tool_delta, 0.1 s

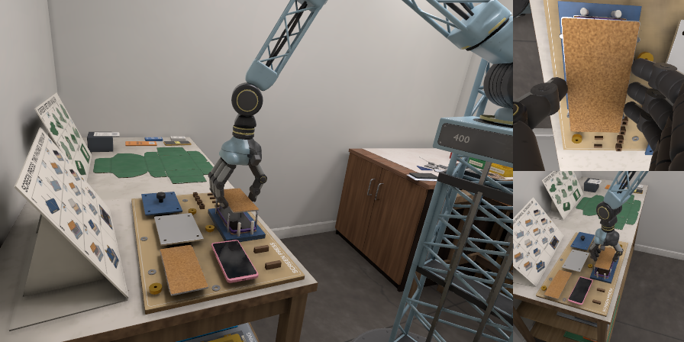R -23 365 831, -2 100 -1, -92 -2 -40, 72, tips 0 -50 176, 30 46 178, 0 46 178, -30 46 178. Camera 472, 3 32 95, 100 -9 0

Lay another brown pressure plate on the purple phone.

R500500503500500500485t500506500i500497500m500497500r500497500
